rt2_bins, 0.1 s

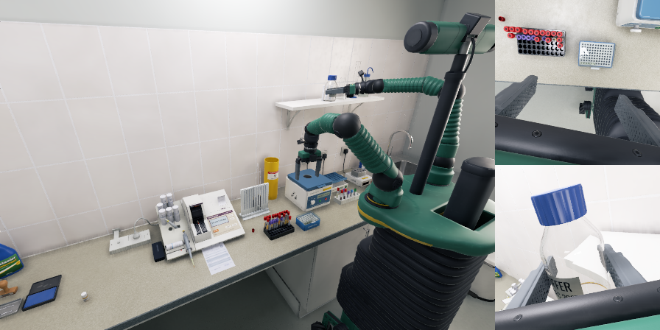R 610 32 1622, 75 64 -14, 65 -76 0, 67. L 420 297 1218, 0 0 -100, -17 -99 0, 110. Base. Camera -428 1090 1787, 81 -41 -41, -46 -89 -1

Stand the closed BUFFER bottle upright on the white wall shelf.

0 144 127 127 129 127 123 117 128 128 128 128 128 128 0 128 128 128
